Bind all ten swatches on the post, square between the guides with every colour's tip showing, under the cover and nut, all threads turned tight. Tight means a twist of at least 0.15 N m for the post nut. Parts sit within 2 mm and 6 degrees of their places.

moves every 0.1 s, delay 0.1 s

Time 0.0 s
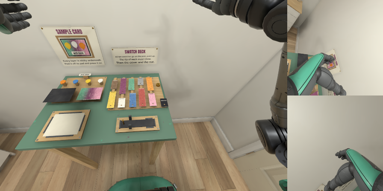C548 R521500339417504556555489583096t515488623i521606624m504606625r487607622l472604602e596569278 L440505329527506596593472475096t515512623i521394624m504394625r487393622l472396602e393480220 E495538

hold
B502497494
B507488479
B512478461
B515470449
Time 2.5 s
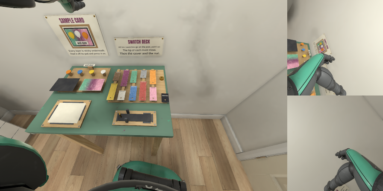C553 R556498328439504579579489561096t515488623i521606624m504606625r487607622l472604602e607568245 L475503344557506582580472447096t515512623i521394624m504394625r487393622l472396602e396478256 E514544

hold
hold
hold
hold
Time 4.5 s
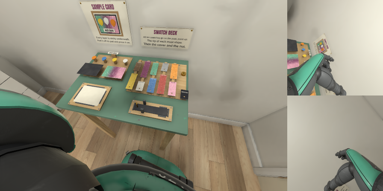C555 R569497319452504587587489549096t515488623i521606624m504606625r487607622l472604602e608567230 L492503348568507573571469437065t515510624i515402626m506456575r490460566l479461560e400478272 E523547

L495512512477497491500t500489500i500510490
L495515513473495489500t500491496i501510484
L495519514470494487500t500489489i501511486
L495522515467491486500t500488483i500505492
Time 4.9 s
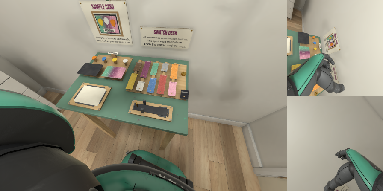C555 R569497319452504587587489549096t515488623i521606624m504606625r487607622l472604602e608567230 L490510352566522572568441456041t515495623i516420612m506456575r490460566l479461559e399481276 E523547

L495525517464489485500t500491486i500503498
L496528517462485485500t500494495
L497532518461482485500t500496503i501508498m500500498r500500499l500500499
L498535517460479485500t500499498i500502500m500500499r500500501l500500501
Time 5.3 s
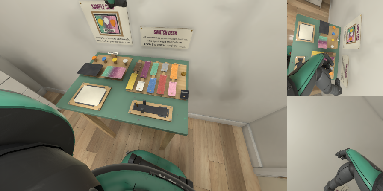C555 R570497319452504587587489549096t515488623i521606624m504606625r487607622l472604602e608567230 L488519358561541567558419497029t516484608i516424608m506456575r490460566l479461559e402482282 E523547

L499537517460476485500t500499497l500500501
L500539517460472487500m500500501r500500501
L501542516461469488500t501498498
L502545515463466489500t501498499l500500499
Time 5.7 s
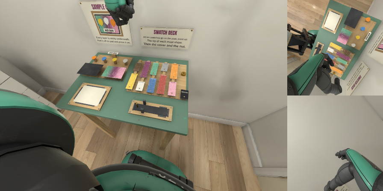C555 R569497319452504587587489549096t515488623i521606624m504606625r487607622l472604602e608567230 L487535365551565556531425559025t516482607i516427608m506456574r490460566l479461560e412484295 E523547

L503546515465464491500
L504547514467462494500e519531531
L505548512469461496500e512537527
L505549510472460497500
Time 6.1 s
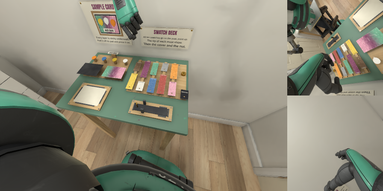C555 R569497319452504587587489549096t515488623i521606624m504606625r487607622l472604602e608567230 L487555370535585539484464592023t517480606i516426608m506456574r490460566l478461559e422493308 E523547

L505548509475459499500
L506546508478460502500
L506545507481461504500
L506544505483463505500
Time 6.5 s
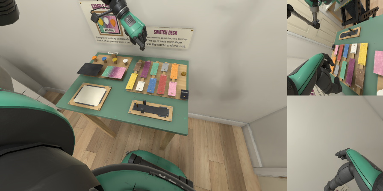C555 R569497319452504587587489549096t515488623i521606624m504606625r487607622l472604602e608567230 L489575373518596520434497575023t517480606i516426608m506456574r490460566l478461559e427505315 E523547

L506541504486465506500
L505537503489470507500
L505533502493476506500
L504529501496485504500
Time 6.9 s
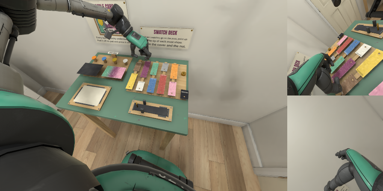C555 R569497319452504587587489549096t515488623i521606624m504606625r487607622l472604602e608567230 L491593374504600503407502535023t517480606i516426608m506456574r490460566l478461559e431510318 E523547

L504524500
L502517500
L500507500501500500500
hold
